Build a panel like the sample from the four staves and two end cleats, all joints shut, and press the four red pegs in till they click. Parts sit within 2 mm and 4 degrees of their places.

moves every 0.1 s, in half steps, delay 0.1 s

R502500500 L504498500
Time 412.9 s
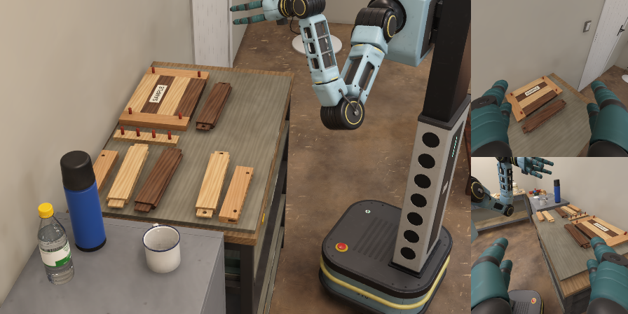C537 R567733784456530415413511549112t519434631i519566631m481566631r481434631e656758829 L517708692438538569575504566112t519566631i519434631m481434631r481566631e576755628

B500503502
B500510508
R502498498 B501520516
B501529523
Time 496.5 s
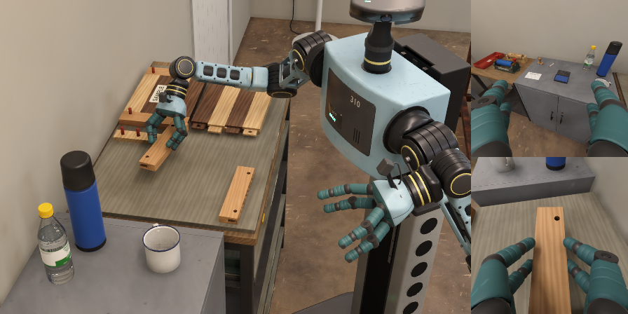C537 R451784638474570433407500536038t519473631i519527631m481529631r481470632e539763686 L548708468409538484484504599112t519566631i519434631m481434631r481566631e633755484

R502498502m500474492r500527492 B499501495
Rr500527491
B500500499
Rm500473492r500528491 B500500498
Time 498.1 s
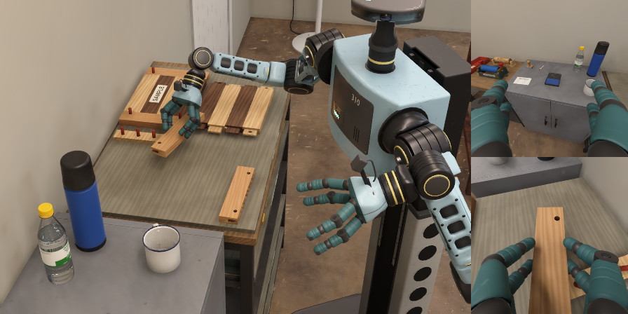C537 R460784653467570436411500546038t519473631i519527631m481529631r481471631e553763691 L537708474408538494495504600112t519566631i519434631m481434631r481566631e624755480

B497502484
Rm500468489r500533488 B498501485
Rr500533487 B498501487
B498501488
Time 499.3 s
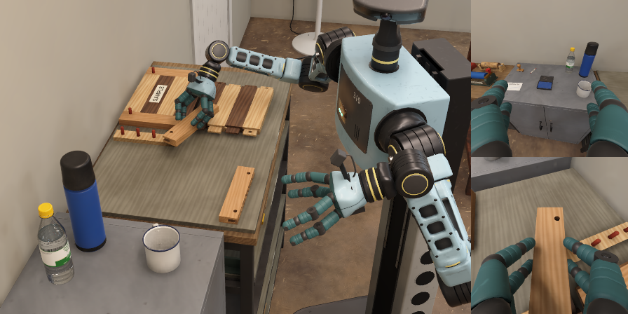C537 R469784665461570440416500554038t519473631i519527631m481529631r481471631e564763694 L529708479407538502504504600112t519566631i519434631m481434631r481566631e616755478

B498501491
Rm500465486 B498501489
Rm500464486 B498501487
Rr500537484 B498502485
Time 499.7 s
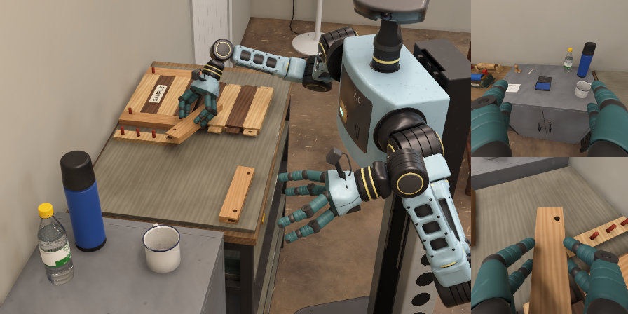C537 R472784669459570441418500557038t519473631i519527631m481529631r481471631e569763695 L527708481407538505507504600112t519566631i519434631m481434631r481566631e613755477

B497502484
Rm500463485 B497501484
B497501483
Rr500538484 B497502483
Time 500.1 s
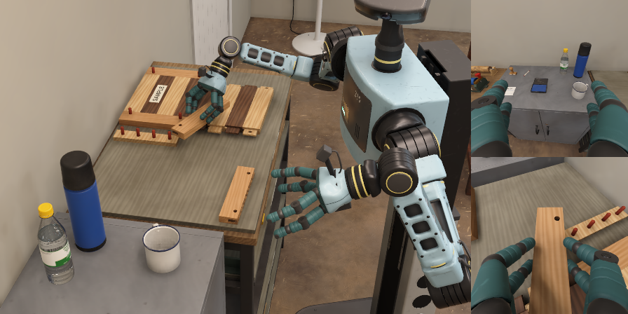C537 R476784674457570443420500560038t519473631i519527631m481529631r481471631e574763696 L523708484408538509511504599112t519566631i519434631m481434631r481566631e610755476

B497502484
Rm500462485 B498502485
Rm500462484r500538483 B498501486
Rr500539483 B498501488
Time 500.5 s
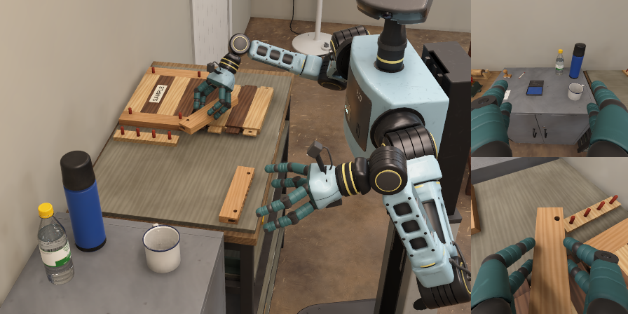C537 R482784679454570445423500564038t519473631i519527631m481529631r481471631e580763697 L519708488408538514516504599112t519566631i519434631m481434631r481566631e605755476

B498501491
Rm500461484 B499501493
Rm500461483 B499500495
hold
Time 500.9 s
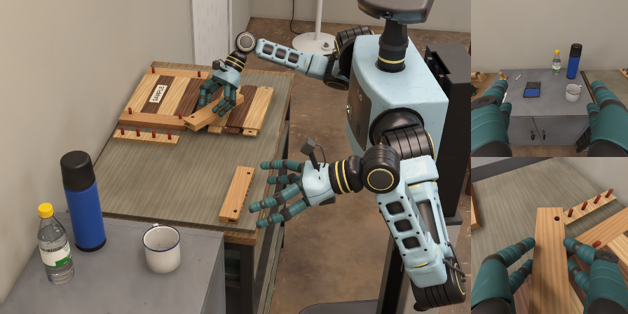C537 R485784683452570446425500566038t519473631i519527631m481529631r481471631e585763697 L517708490409538517519504598112t519566631i519434631m481434631r481566631e602755475

Rr500540483
hold
hold
R502498494500508500500
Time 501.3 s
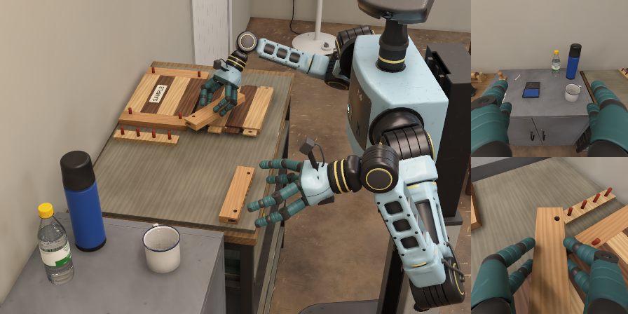C537 R486784683452570446425500566038t519473631i519527631m481529631r481471631e585763697 L517708490409538517520504598112t519566631i519434631m481434631r481566631e602755475

R504498490500516500500
R504500482500528500500
R505498476500536500500
R505498472500542500500
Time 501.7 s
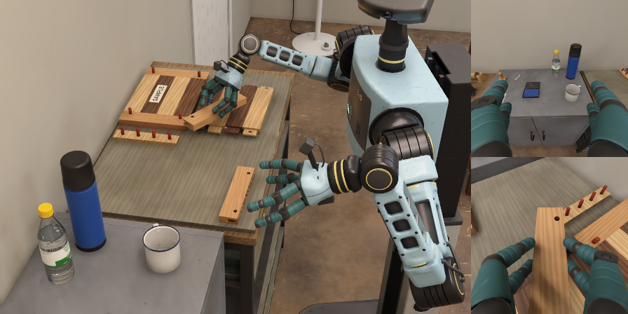C537 R486784681447570451432500574038t519473631i519527631m481529631r481471631e587764696 L517708490409538517519504598112t519566631i519434631m481434631r481566631e602755475

R505498470500546500500
R505498468500548502500
R505498468500548502500
R505496468500548502500
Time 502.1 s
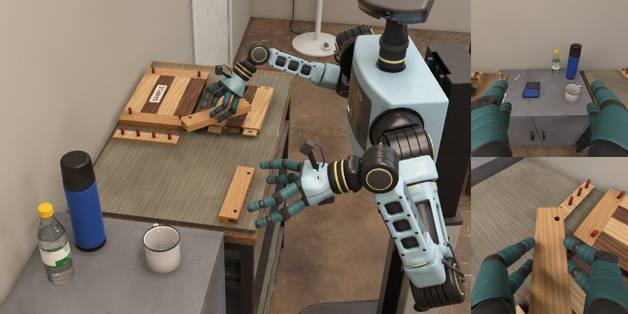C537 R486784677437570467454500589038t519473631i519527631m481529631r481471631e593768691 L517708490409538517519504598112t519566631i519434631m481434631r481566631e602755475

R505496468500548500500
R505498468498548500500
R505498468498548500500
R505498468500548502500
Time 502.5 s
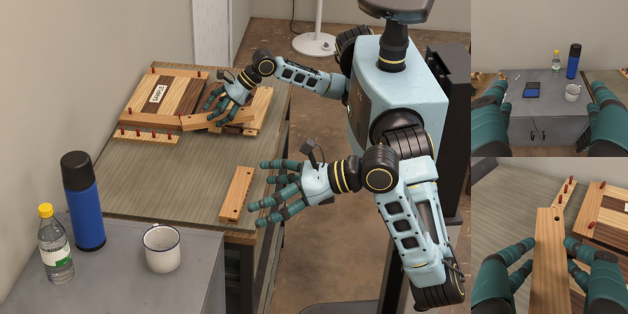C537 R486784672430570485479500598038t519473631i519527631m481529631r481471631e596772684 L517708490409538517519504598112t519566631i519434631m481434631r481566631e602755475

R503496470500548502500
R503498470500546502500
R503500472500544500500
R505516476500538500500
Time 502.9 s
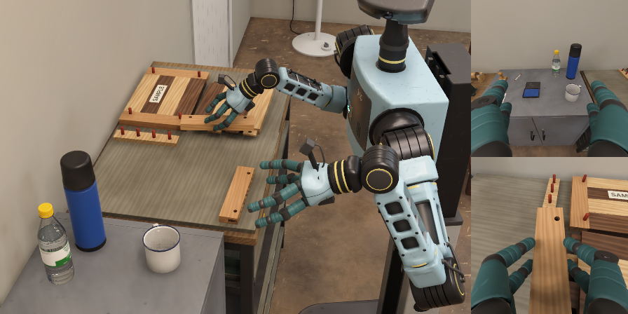C537 R486784667428569505506500600038t519473631i519527631m481529631r481471631e595777675 L517708490409538517519504598112t519566631i519434631m481434631r481566631e602755475

R506532482500528500500e505512462
R504546490500518500500e515506476
R504548496
R504536500
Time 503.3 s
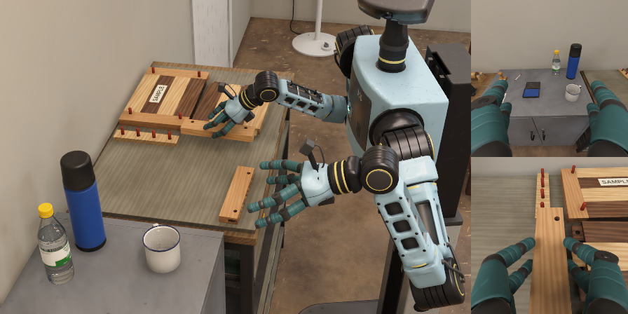C537 R487789664430569516522500598038t519473631i519527631m481529631r481471631e595780668 L517708490409538517519504598112t519566631i519434631m481434631r481566631e602755475

hold
hold
hold
hold
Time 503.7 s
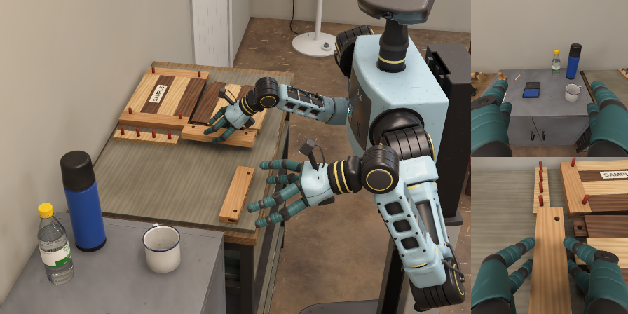C537 R487793664430569516523500597038t519473631i519527631m481529631r481471631e597780667 L517708490409538517520504598112t519566631i519434631m481434631r481566631e602755475

hold
hold
R500498502
R500498504
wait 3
R504512500
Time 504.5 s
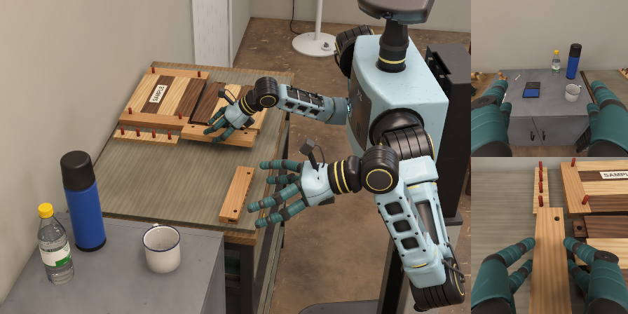C537 R487793665430569516523500597038t519473631i519527631m481529631r481471631e597780667 L517708490409538517520504598112t519566631i519434631m481434631r481566631e602755475

R504526498
R506534498
R504532498
R504522498
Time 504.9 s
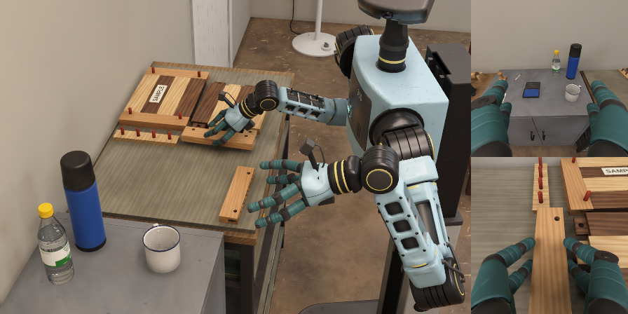C537 R487797664430569516523500597038t519473631i519527631m481529631r481471631e599780666 L517708490409538517520504598112t519566631i519434631m481434631r481566631e602755475

hold
hold
hold
hold
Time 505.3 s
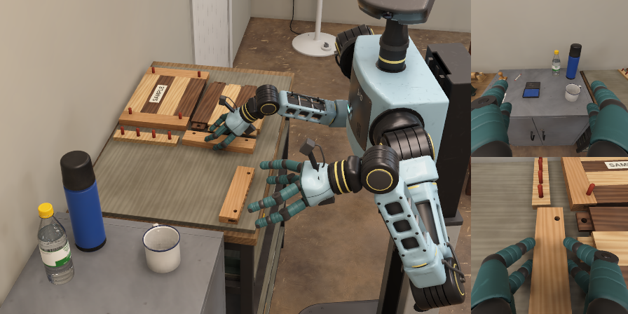C537 R487799664430569516523500597038t519473631i519527631m481529631r481471631e599780665 L517708490409538517520504598112t519566631i519434631m481434631r481566631e602755475

hold
R500500502
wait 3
Rt500490500i500510500m500469488r500531488
Rm500470488r500530488
Rm500472489r500529489
Rm500473490r500527490
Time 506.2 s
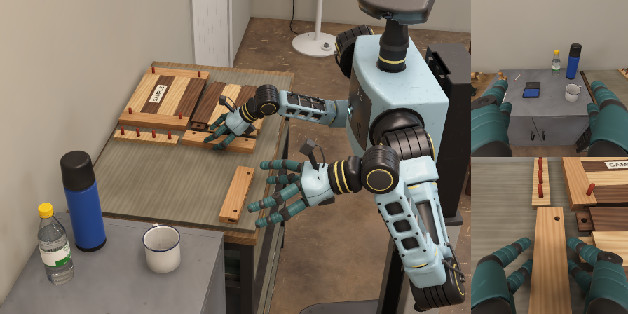C537 R487799664430569516523500597055t519464631i519535631m481529631r481471631e599780665 L517708490409538517520504598112t519566631i519434631m481434631r481566631e602755475

Rm500474490r500526490
Rm500475491r500524491
Rm500477491r500523491
Rm500478492r500522492
Rm500479493r500521493
Rm500481494r500520494
Rm500482495r500519495
Rm500483496r500517495
Rm500484496r500516496
Rm500486497r500515496
Rm500487497r500514497
Rm500488498r500512497
Rm500490498r500511498
Rm500491499r500510498
Rm500492499r500508499
Rm500493499r500507499
Rm500494499r500506499
Rm500495500r500505500
Rm500496500r500503500
Rm500497500r500502500
Rm500498500r500501500
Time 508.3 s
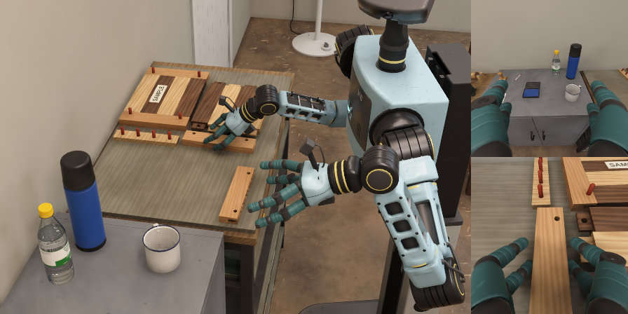C537 R487799664430569516523500597057t519463631i519537631m481531631r481469631e599780665 L517708490409538517520504598112t519566631i519434631m481434631r481566631e602755475

Rm500499500r500499500
Rm500501500
Rm500502500r500498500
Rm500502500r500498500
Rm500503500r500496500
Rm500504500r500496500
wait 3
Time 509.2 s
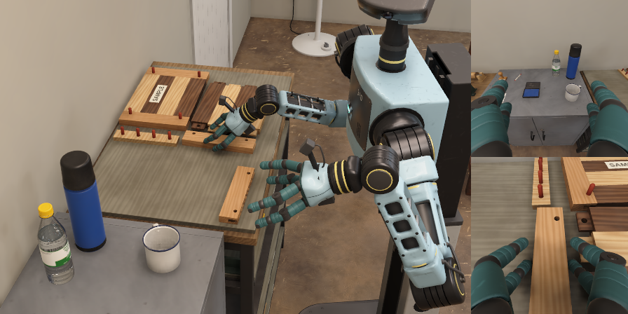C537 R487799664430569516523500597057t519463631i519537631m481536631r481464631e599780665 L517708490409538517519504598112t519566631i519434631m481434631r481566631e602755475

R500498500506500500500
R500496498514500498500
R500494494524500495500
R500490492532500493500e478506497
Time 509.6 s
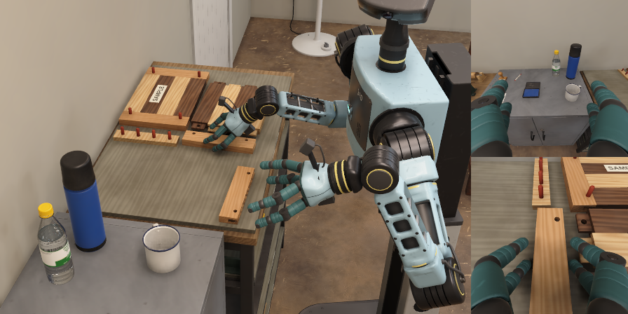C537 R487799664430569520523495597058t519463631i519537631m481536631r481464631e599780665 L517708490409538517519504598112t519566631i519434631m481434631r481566631e602755475

R500488490538500491500e472506499
R500488492540500491500
R502490504534500493500
R504492518526500495500
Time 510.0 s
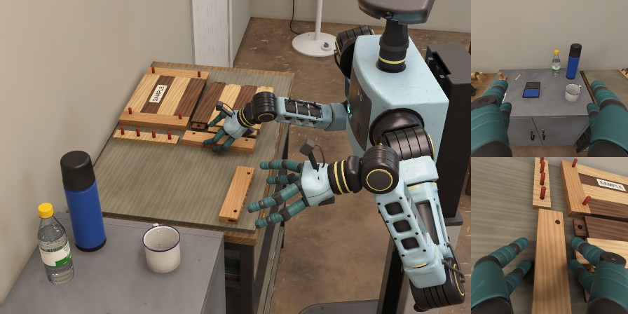C537 R487797663434567534522474594058t519463631i519537631m481536631r481464631e595781665 L517708490409538517519504598112t519566631i519434631m481434631r481566631e602755475

R507494534518500496500
R509496544
R511498548
R511500550
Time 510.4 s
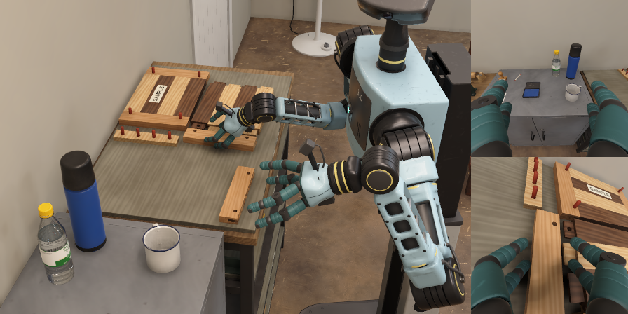C537 R488796668435565540521465591058t519463631i519537631m481536631r481463631e594781666 L517708490409538517520504598112t519566631i519434631m481434631r481566631e602755475

R511500544e517488526
R511500540e517488524
R511500536e515490522
R509498532r500501501
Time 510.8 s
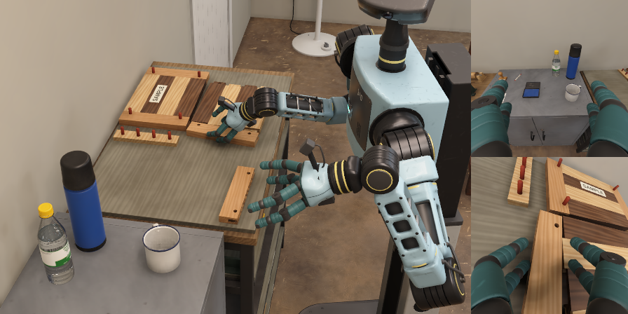C537 R489796675435565540521464591058t519463631i519537631m481536631r481462631e597779670 L517708490409538517520504598112t519566631i519434631m481434631r481566631e602755475

R507500524
hold
R502500508
Rr500504500
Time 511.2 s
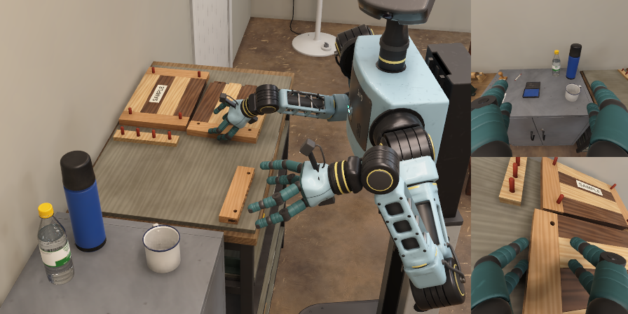C537 R490796678435565540521465591058t519463631i519537631m481536631r481460632e598778672 L517708490409538517519503598112t519566631i519434631m481434631r481566631e602755475

Rr500505500
Rr500506500
R500490500t500497500i500503500m500503500r500504500
R498470492
R496446484t500498500r500504499
R493430478500496502500e466504505
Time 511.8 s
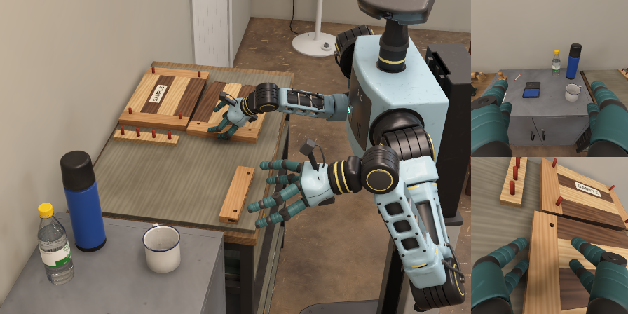C537 R490792677435565540521464591062t519461631i519539631m481539631r481462631e597778672 L517708490409538517520504598112t519566631i519434631m481434631r481566631e602755475

R487434470496486502500r500500499
R479456459494476502500r500498500
R471478445492466500500r500497500
R466494433490460500500
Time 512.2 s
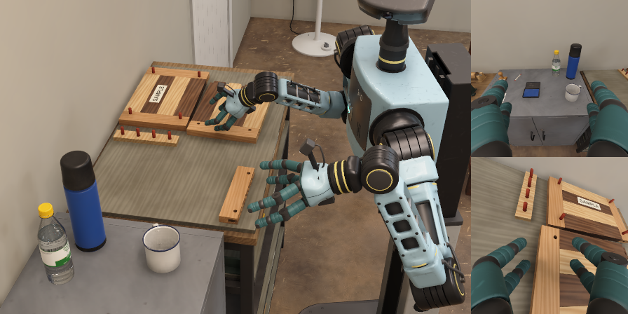C537 R487784671432565533514466593063t519461631i519539631m481539631r481462631e593779673 L517708490409538517520504598112t519566631i519434631m481434631r481566631e602755475

R464500427490454500500
R466502423488452500500
R470502423488450500500
R476502423486450498500e475490525
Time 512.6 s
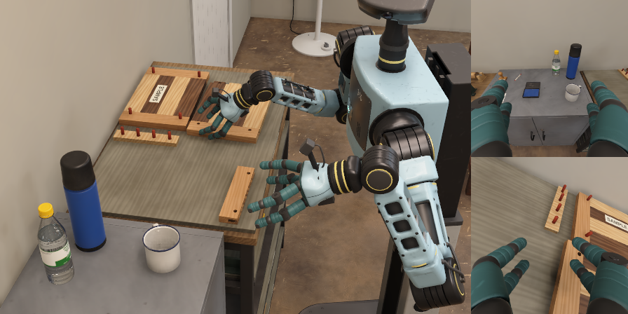C537 R481784659426567512490471595063t519461631i519539631m481539631r481461631e588778675 L517708490409538517519504598112t519566631i519434631m481434631r481566631e602755475

R482502422486450498500e475488527
R490504422488450496500
R496504424488450496500
R504502426488450494500
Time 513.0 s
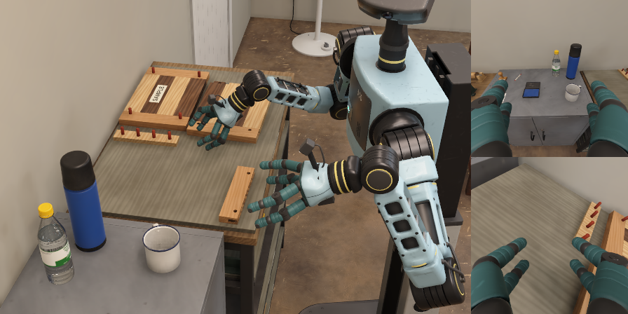C537 R478784645427568487464478590063t519461631i519539631m481539631r481461631e584777678 L517708490409538517520504598112t519566631i519434631m481434631r481566631e602755475

R512502426488450494500
R522502427490450494500
R530504427490450494500
R538504427490450492500
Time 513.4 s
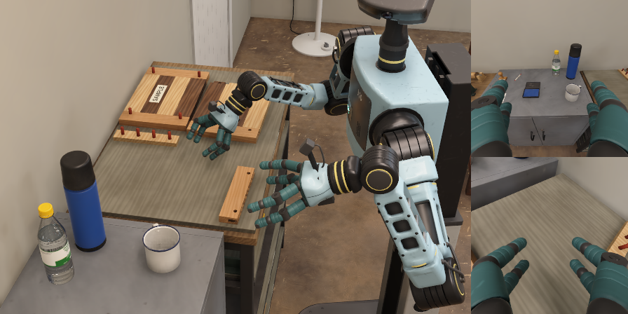C537 R480785633436569465439484578063t519461631i519539631m481539631r481461631e580775681 L517708490409538517520504598112t519566631i519434631m481434631r481566631e602755475

R544504427490450490500
R550502429492450490500
R556504431492450490500
R564504430492450490500
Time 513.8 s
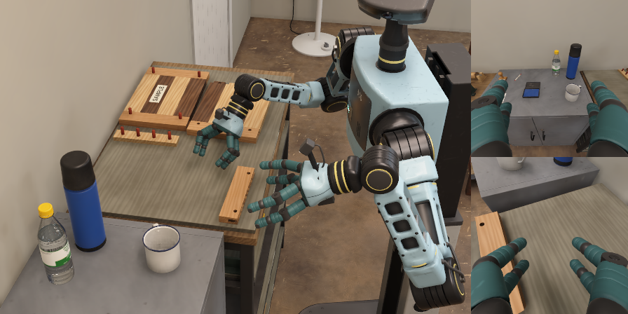C537 R487786620452569446420491559063t519461631i519539631m481539631r481461631e577774683 L517708490409538517519504598112t519566631i519434631m481434631r481566631e602755475

R568504430494450490500
R570504432494452488500
R563502440496458490500
R551502453496466492500
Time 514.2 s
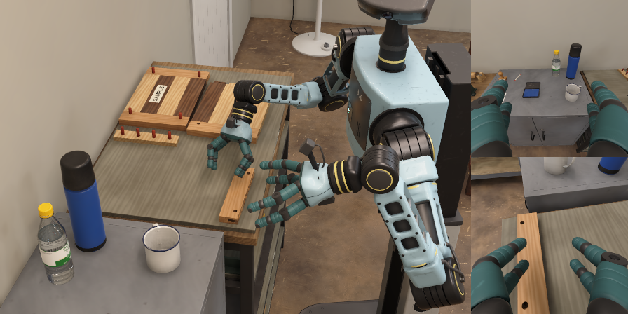C537 R498786608473569433406497535063t519461631i519539631m481539631r481461631e575773684 L517708490409538517519504598112t519566631i519434631m481434631r481566631e602755475

R535500467498476494500
R522500483498486496500
hold
hold
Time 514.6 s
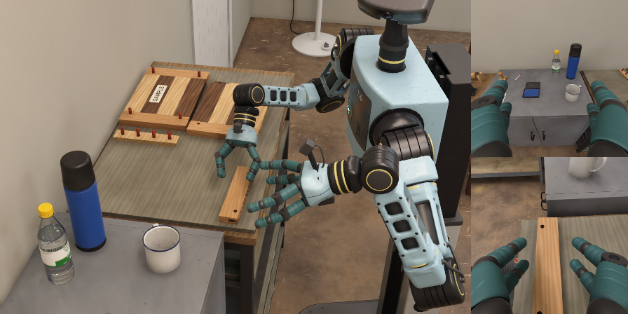C537 R503787603484569430403500523063t519461631i519539631m481539631r481461631e572773683 L517708490409538517519504598112t519566631i519434631m481434631r481566631e602755475

hold
hold
R502514494
R502528486
R502546482
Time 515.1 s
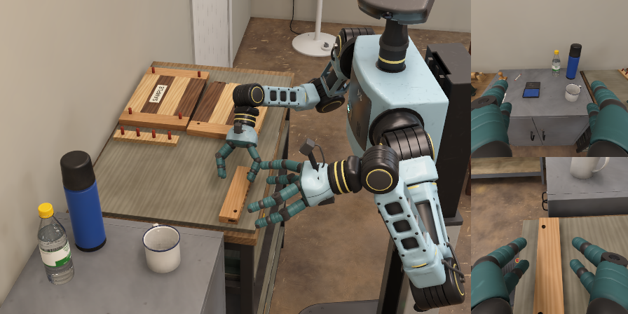C537 R504787603484569430403501522063t519461631i519539631m481539631r481461631e572773682 L517708490409538517520504598112t519566631i519434631m481434631r481566631e602755475

R502556484500502502500
R502556490
R504546496
R502528500
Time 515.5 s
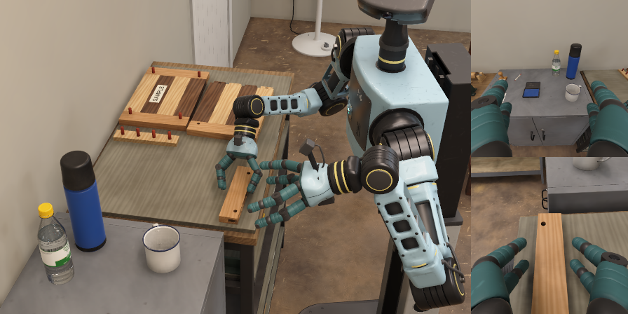C537 R503795600484569430403500523063t519461631i519539631m481539631r481461631e574775680 L517708490409538517519504598112t519566631i519434631m481434631r481566631e602755475

hold
hold
hold
R502500502
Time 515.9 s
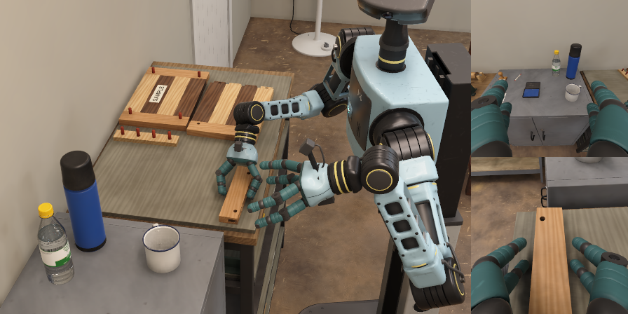C537 R503799600483569430403500523063t519461631i519539631m481539631r481461631e575775680 L517708490409538517520504598112t519566631i519434631m481434631r481566631e602755475

hold
Rt500512500i500488500m500488500r500512500
hold
Rt500501500i500498500m500498500r500502500
Rt500507498i500487497m500486497r500514497
Rt500517495i500472491m500471491r500529491
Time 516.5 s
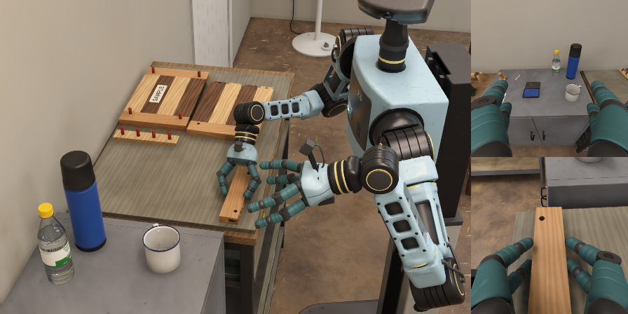C537 R503799600483569430403500523045t519470631i519531631m481532631r481468631e575775680 L517708490409538517520504598112t519566631i519434631m481434631r481566631e602755475

Rt500531488i500456479m500455479r500545479
Rt500525490m500455478r500544479
Rt500488504i500518506m500497500r500502500
Rr500502501
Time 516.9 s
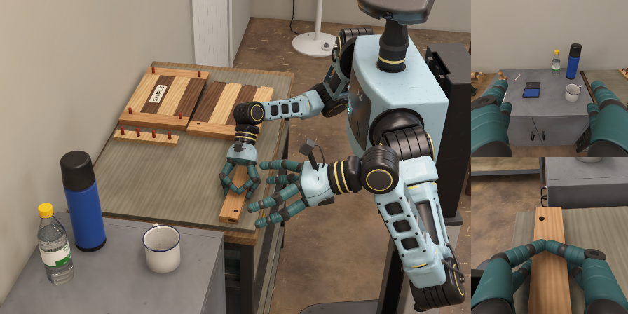C537 R503799600483569430403500523000t519490624i519501621m481529631r481472630e575775680 L517708490409538517520504598112t519566631i519434631m481434631r481566631e602755475

Rt500484506i500525510m500496500
Rm500494500r500504501
Rm500493500r500506500
hold
